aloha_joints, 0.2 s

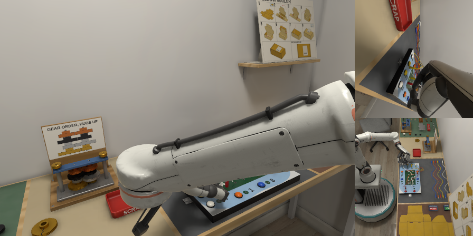R joints -34 -6 123 -95 101 18, 458 -9 66, -21 -80 -56, 97 -25 1, 0, tips 25 53 155, 26 77 157, 9 64 89, -14 61 80, -32 60 72. Torso joints 296. Base. Camera 90 313 419, 84 -44 -31, -48 -88 -3
[-0.601, -0.102, 2.142, -1.654, 1.763, 0.319, 0.00, 0.025, 0.053, 0.155, 0.026, 0.077, 0.157, 0.009, 0.064, 0.089, -0.014, 0.061, 0.080, -0.032, 0.060, 0.072, 0.296, 0.000, 0.000, 0.000]

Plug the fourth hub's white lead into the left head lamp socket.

[-0.599, -0.102, 2.146, -1.650, 1.755, 0.326, 0.00, 0.026, 0.056, 0.154, 0.026, 0.075, 0.156, 0.009, 0.064, 0.090, -0.014, 0.060, 0.080, -0.031, 0.059, 0.073, 0.296, 0.000, 0.000, 0.000]
